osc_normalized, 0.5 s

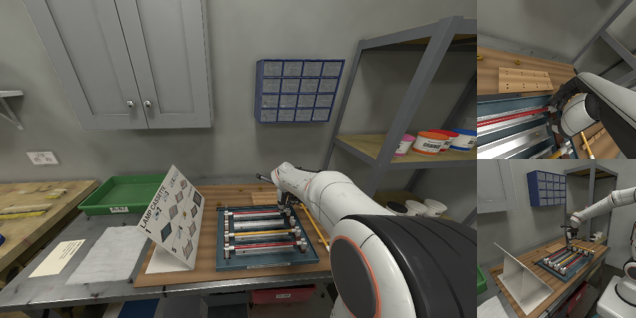R 592 -119 116, 2 2 -100, 75 -67 0, 30, tips 21 41 177, 34 92 178, 9 92 178, -14 57 93, -30 55 84. Base. Head -5 28. Camera 32 149 680, 88 -7 -46, -8 -100 0

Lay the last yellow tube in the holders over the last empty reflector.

[-0.084, -0.402, -0.023, 0.003, 0.010, -0.567, 0.56, 0.000, 0.000, 0.000, 0.000, 0.000, 0.000, 0.000, 0.000, 0.000, 0.000, 0.000, 0.000, 0.000, 0.000, 0.000, 0.000, 0.000, 0.000, 0.000, 0.000]
